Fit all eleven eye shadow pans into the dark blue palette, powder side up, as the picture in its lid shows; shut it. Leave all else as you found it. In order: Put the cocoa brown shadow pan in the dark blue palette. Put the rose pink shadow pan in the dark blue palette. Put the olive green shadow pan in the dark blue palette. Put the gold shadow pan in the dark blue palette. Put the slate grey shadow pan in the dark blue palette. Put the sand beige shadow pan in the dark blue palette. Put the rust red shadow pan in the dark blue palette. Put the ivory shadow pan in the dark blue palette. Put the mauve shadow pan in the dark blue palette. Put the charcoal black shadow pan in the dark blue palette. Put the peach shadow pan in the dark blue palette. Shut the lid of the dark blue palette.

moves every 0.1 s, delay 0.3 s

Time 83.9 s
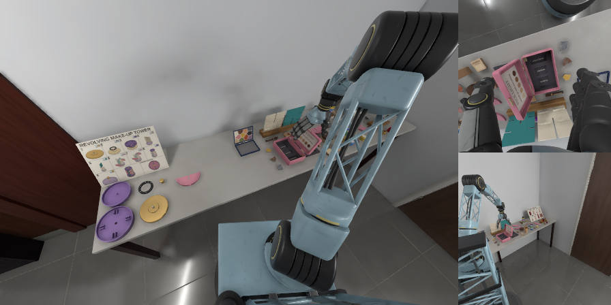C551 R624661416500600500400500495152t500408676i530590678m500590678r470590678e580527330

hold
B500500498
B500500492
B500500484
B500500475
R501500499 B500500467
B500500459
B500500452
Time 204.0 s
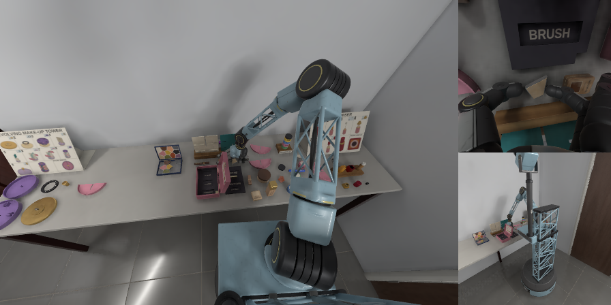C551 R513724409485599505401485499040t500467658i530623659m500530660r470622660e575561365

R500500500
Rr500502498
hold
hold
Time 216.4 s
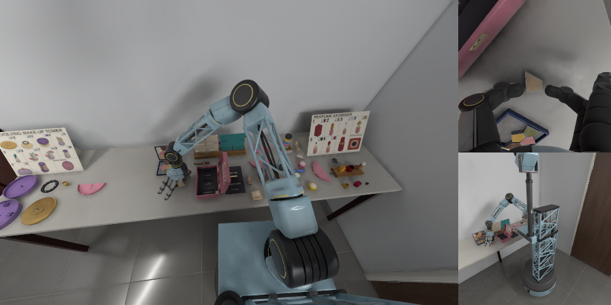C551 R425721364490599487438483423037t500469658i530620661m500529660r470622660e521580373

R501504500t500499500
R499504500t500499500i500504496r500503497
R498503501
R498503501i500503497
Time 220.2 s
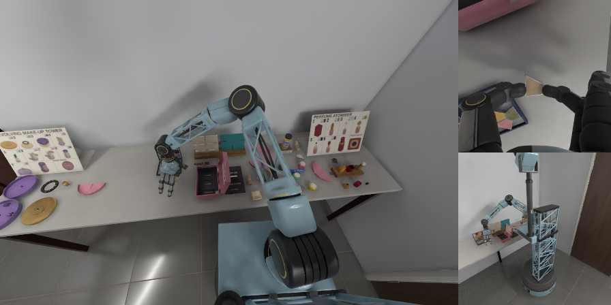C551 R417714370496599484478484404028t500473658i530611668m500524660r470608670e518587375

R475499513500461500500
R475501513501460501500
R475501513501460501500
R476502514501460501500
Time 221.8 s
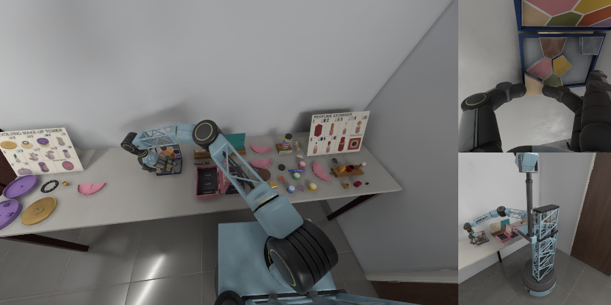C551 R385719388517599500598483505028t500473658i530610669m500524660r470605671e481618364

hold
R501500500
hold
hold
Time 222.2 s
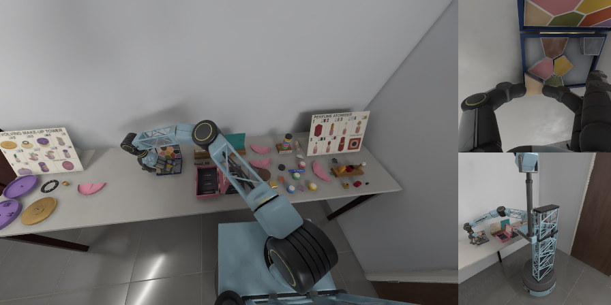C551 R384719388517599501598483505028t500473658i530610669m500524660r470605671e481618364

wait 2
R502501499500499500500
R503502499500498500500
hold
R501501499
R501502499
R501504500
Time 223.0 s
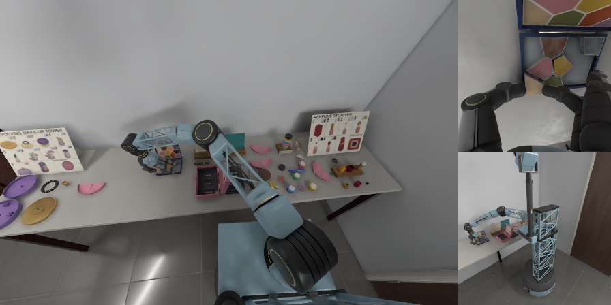C551 R385720388517599501598483506028t500473658i530610669m500524660r470605671e482617365

R500505500
R500504500
R500504499
R501503500
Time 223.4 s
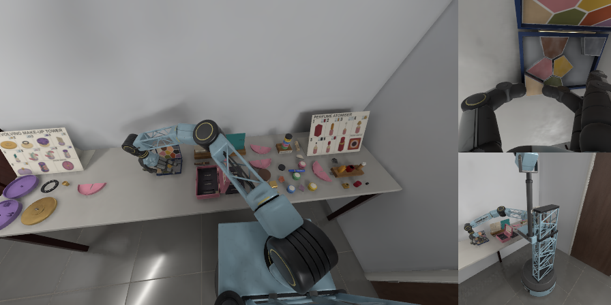C551 R385721388517599501598483507028t500473658i530610669m500524660r470605671e482618365

R500499500
hold
hold
hold
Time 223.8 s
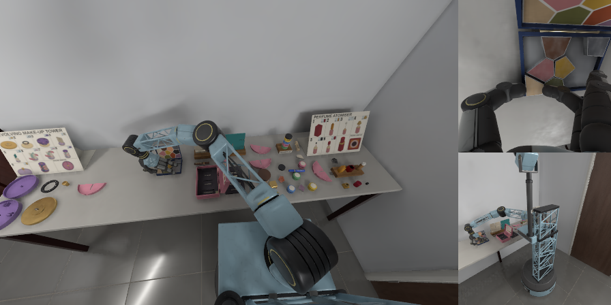C551 R385722388516599501598483507028t500473657i530610669m500524660r470605671e481619365

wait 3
R501499500
hold
R502499501
hold
hold
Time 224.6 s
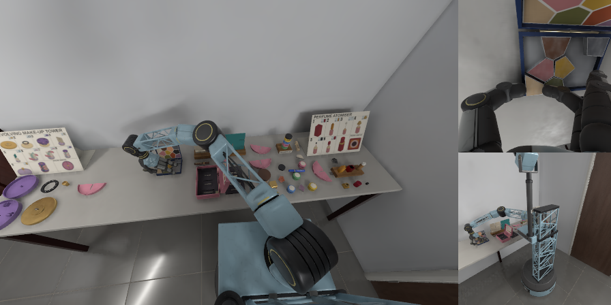C551 R385722388517599501598483507028t500473657i530610669m500524660r470605671e481619365

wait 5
Rt500501500i500502498m500498500
Rt500501500i500501500m500499500
Rt500499500m500501500
Ri500502499
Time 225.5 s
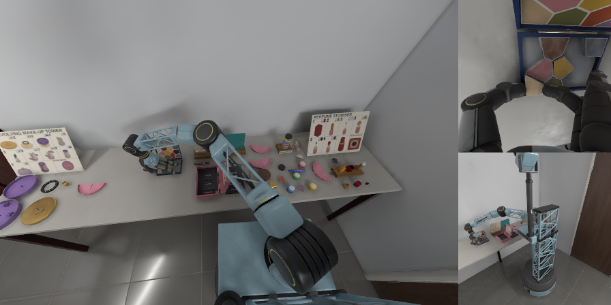C551 R386722388517599501598483507028t500473657i530609669m500524660r470605671e482618365

Rt500498500m500502500
Rt500497500i500505497m500504500r500506497
Rt500494500i500509493m500507500r500511493
Rr500512492
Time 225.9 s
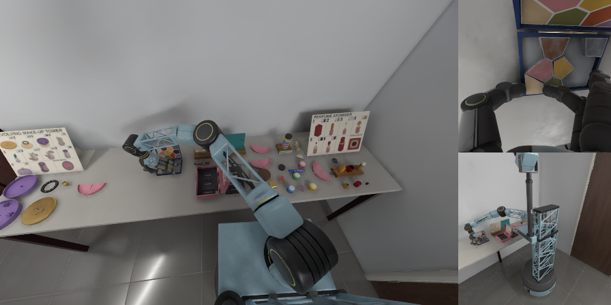C551 R386722388517599501598483507029t500472657i530610669m500525660r470605671e482618365

Ri500505496r500512492
Ri500505496r500509494
Ri500505496r500506495
Ri500505496
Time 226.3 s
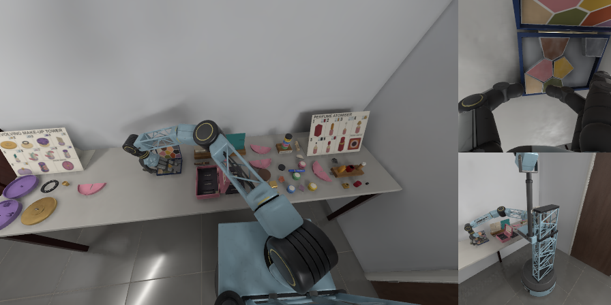C551 R386722388517599501598483507040t500467657i530615665m500531660r470616664e482618365

R501498499i500505496r500503497
R503494499i500505495
R511487499500501499500i500504496
R523479499499503499500i500505496r500505496
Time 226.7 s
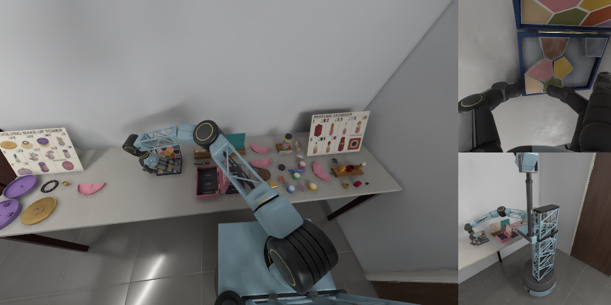C551 R386722388517599501598483507042t500466657i530620661m500532660r470620661e482618365

R537470499499504500500i500503497
R551464497498505500500i500504496r500502498
R560460496498507499500
R564460495497508499500
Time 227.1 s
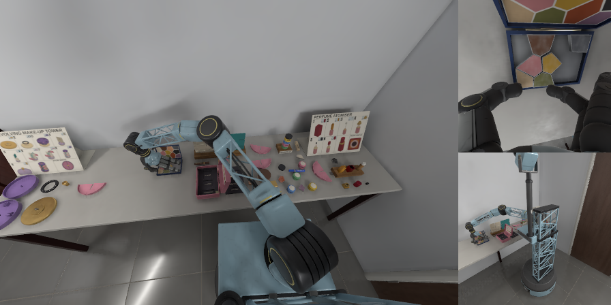C551 R392716388517598501598483504043t500466657i530622659m500532660r470624658e486614367

R566461496497507499500
R567461495497507498500
R568462495497507498500
R568463495497508499500
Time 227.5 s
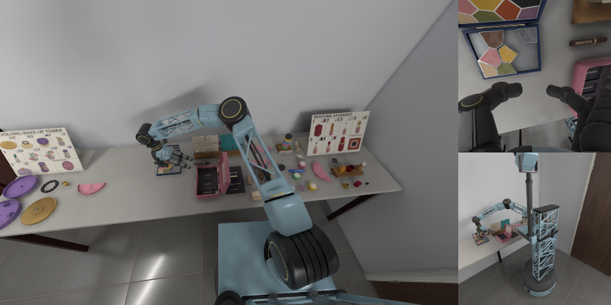C551 R415701386517599497598483496043t500466657i530625657m500532660r470625657e509598375

R569465496497508499500e568468496
R570467496497508499500e568471492
R569471495496507499500e568473488
R569474496496507500500e567475484
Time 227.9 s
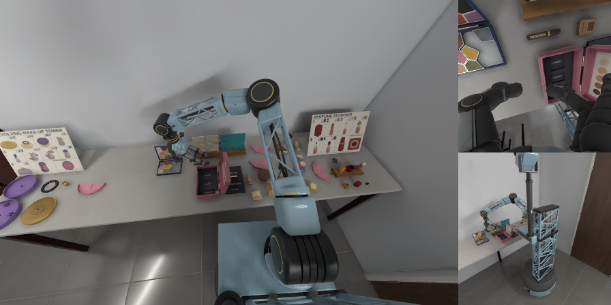C551 R438688384517598494598482488043t500466657i530625657m500532660r470625657e535581376

R567478496497507501500e565478481
R565483496497507501500e563482479
R563487496497507501500e561485477
R563491496497506501500e560489475
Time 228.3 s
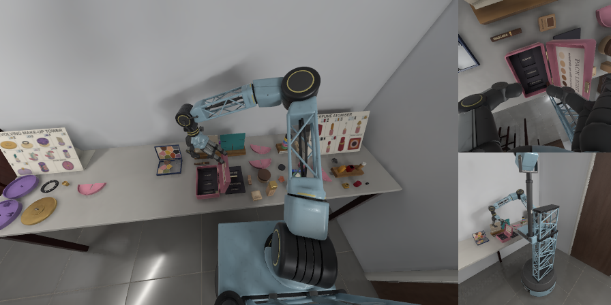C551 R469675381515598489596482477043t500466657i530625657m500532660r470625657e562569372

R564495497497506501500
R565500496497507502500
R566505496497507502500
R568511495497507501500
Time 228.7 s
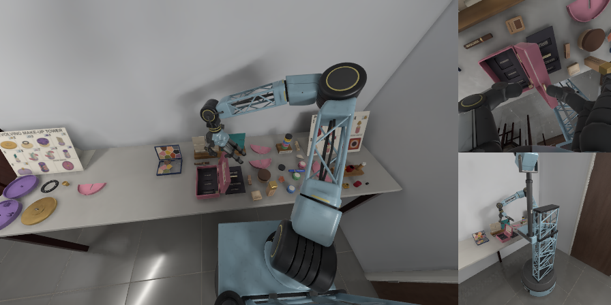C551 R494670379512598485594484469043t500466657i530625657m500532660r470625657e588563362

R570516496497507501500e555507467
R571521495498507501500e554511465
R572525495498507501500e552513464
R571527495497507501500e546514464
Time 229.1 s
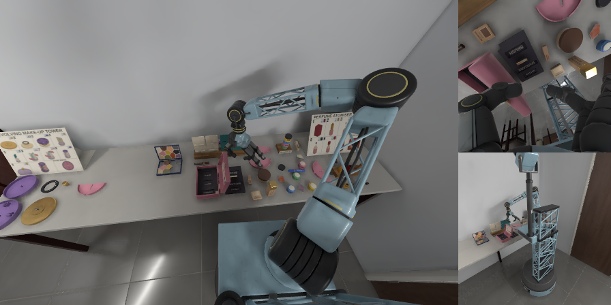C551 R521673378507598481591486460043t500466657i530625657m500532660r470625657e611561349

R570529496497507501500e543516465
R570530495498506501500e540517464
R569531494498506501500e536518465
R566530495498506500500e532518467
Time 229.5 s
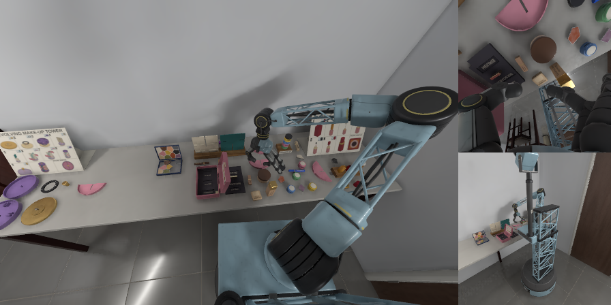C551 R550683375502597477587486452043t500466657i530625657m500532660r470625657e633567334

R560527496498506500500
R549522497499505500500
R534516498499503500500
R520509499
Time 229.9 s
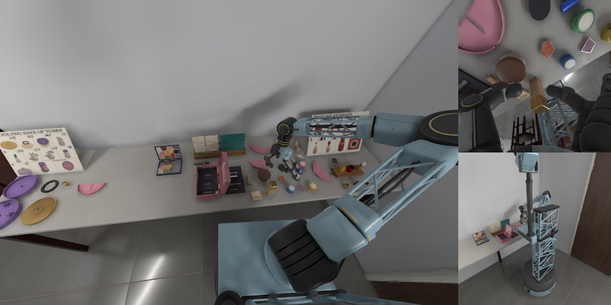C551 R577695373498596473583486445043t500466657i530625657m500532660r470625657e648574320

R508503501500501499500
R502501500
hold
hold
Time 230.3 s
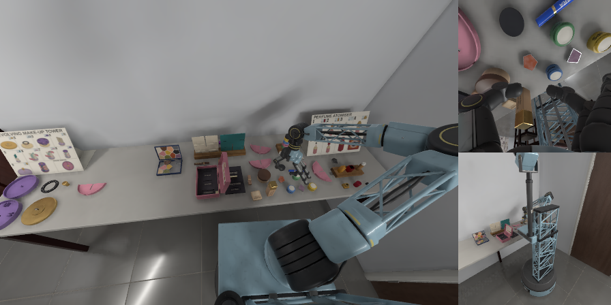C551 R590701372496596472581486442043t500466657i530625657m500532660r470625657e655579312

hold
R499509501500499500500
R499521502500497500500
R499533502500496500500e502524515
R499538502500496500500e503528516
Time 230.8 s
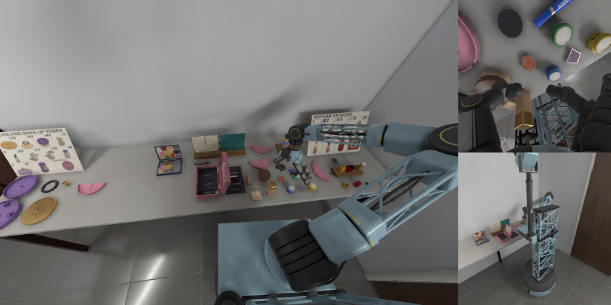C551 R590701372497596472580486442043t500466657i530625657m500532660r470625657e654579312

R499535501500497500500
R500527502500497500500
R499514501
R500505500
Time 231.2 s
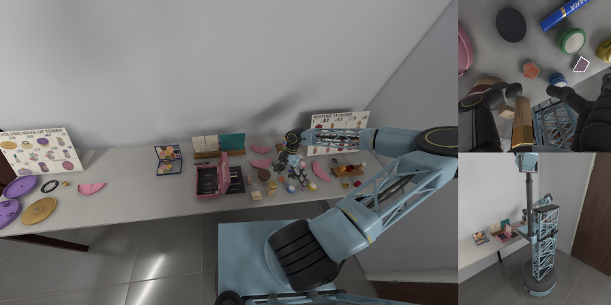C551 R590713373498596472583486446043t500466657i530625657m500532660r470625657e655587317

hold
hold
hold
hold
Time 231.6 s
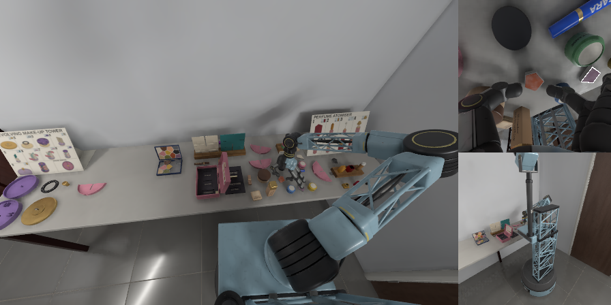C551 R590720373498596471584486448043t500466657i530625657m500532660r470625657e655592321

hold
R500501500
R500503501
R500505501
R500505501
R500505501500499500500
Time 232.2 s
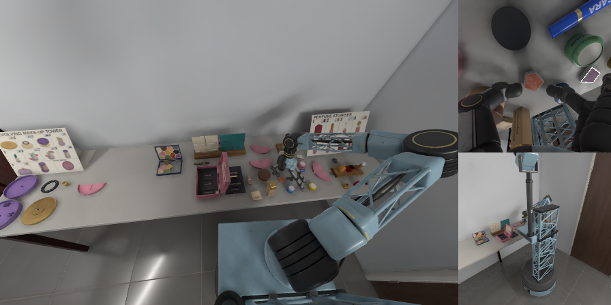C551 R590720373499596472584486448043t500466657i530625657m500532660r470625657e655592321

R500505501
R500505500
R499503499
R499502499
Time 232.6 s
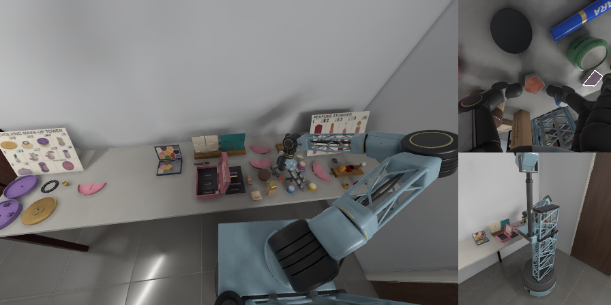C551 R590723374499596472585486448043t500466657i530625657m500532660r470625657e655593321

R499502499
R499503498
R499503498
R499502498
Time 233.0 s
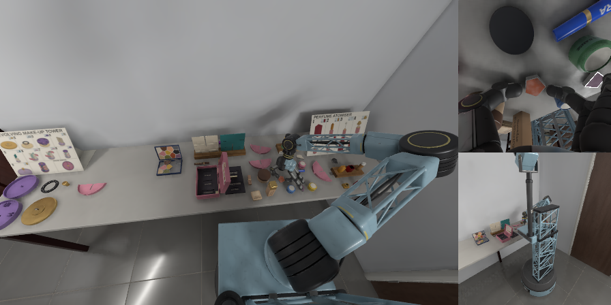C551 R590724374499596472585486449043t500466657i530625657m500532660r470625657e655594322

R499502499
R499502499
R499503499
R500500500t500500501
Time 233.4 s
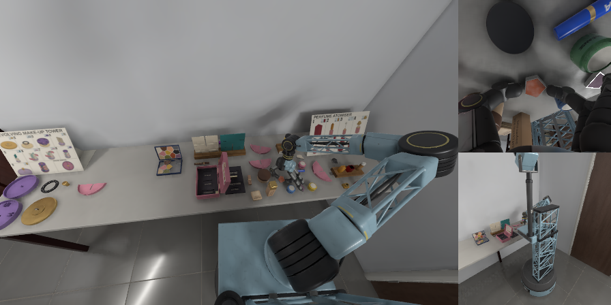C551 R589725373499596472585486449043t500466657i530625657m500532660r470625657e655594322

hold
hold
hold
R500500500t500499501
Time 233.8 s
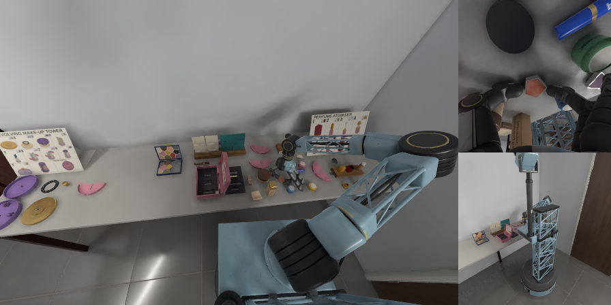C551 R589725373499596472585486448042t500466657i530625657m500532660r470625657e655595322

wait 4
Rt500499501
hold
hold
Rt500504500m500496500
Rt500506500m500495500
R500501500m500495500
Rt500504500m500500499
Rt500499500i500500501m500498500
Rt500500499i500495505m500495498r500495504
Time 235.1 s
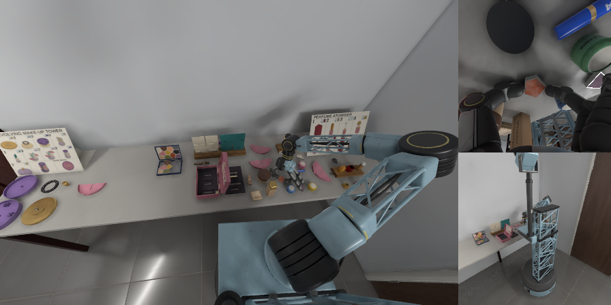C551 R589725373499596472585486449036t500470658i530625657m500528660r470625657e655594322

R500499500i500493506r500493506
R500495500t500501499i500492507r500493506
R497487500500499500500t500502499i500494505m500496499r500492506
R494477500501497500500i500494504r500492506
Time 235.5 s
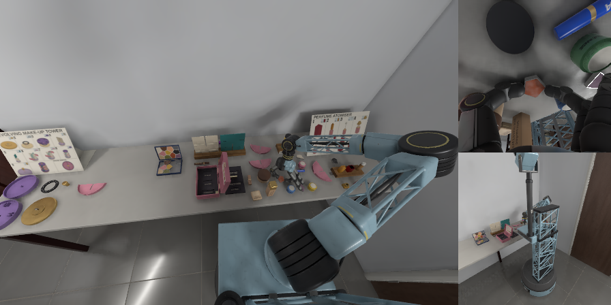C551 R589725373499596472585486449034t500470658i530625657m500528660r470624658e655594322

R486468501500491500500i500498502m500498500
R475462502500485500500r500495503
R463460504500478501500i500498501r500498501e480481518
R453460505500472501500i500499501m500497499e476483525
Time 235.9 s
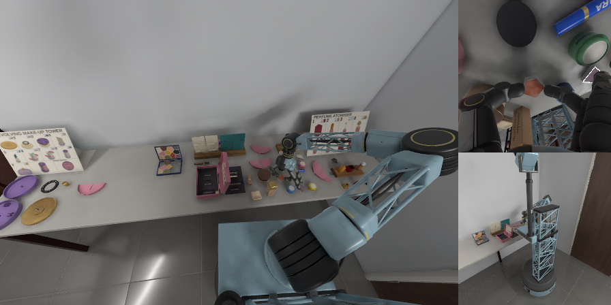C551 R588719373500596472586486451034t500470658i530614666m500527660r470613666e654591322

R447461505499469501500e471485531
R443463505499467501500i500499500m500496499e466485534
R443465504499467501500t500502500i500501499r500499500e464487534
R443466503499466501500i500501499m500495498r500498501e462488534
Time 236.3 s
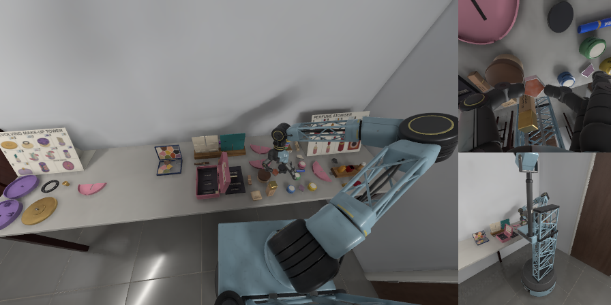C551 R572703375508596474597487481034t500470657i530614666m500527660r470610668e647582327

R443467503500466500500i500496502r500497502e461489533
R442467504500466500500t500503499i500495503e459491532
R442468504499467501500i500495503r500498502
R442470504499467501500i500495503r500498501
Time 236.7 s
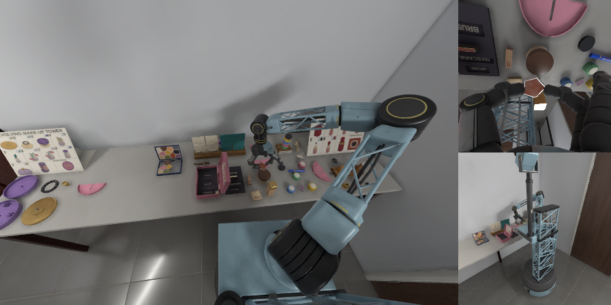C551 R550688377518596479595488528034t500470658i530614666m500527660r470608669e633576341

R440473503499467500500
R439475503500467500500e451497528
R437480503500467500500e449501528
R437486503500466500500e448505527
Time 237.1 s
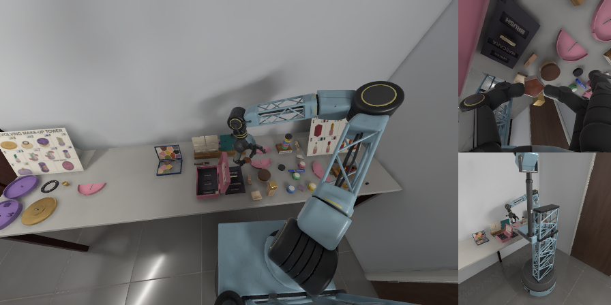C551 R526676379526596490572488568034t500470658i530607670m500527660r470606671e616572353

R436494503500466500500e445507526
R436502503501467500500e446511524
R437510503501467500500e447516523
R438518503501467501500
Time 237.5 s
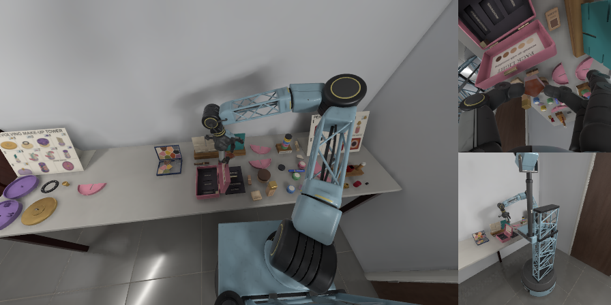C551 R501668380529596502533488594034t500470658i530605671m500527660r470605671e595572365

R439525503501467501500
R442530504501467501500
R443533505501467502500e459530515
R443535506500468502500e462531513
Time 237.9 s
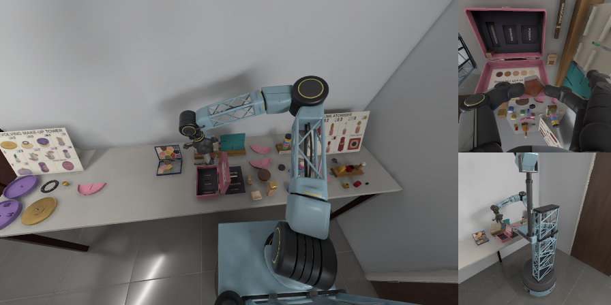C551 R476673382525596515487488598034t500470658i530605671m500527660r470605671e573578374

R444537507500469502500e463532511
R444537508501469502500e463530508
R445538509501469502500e466533507
R445538510500469502500
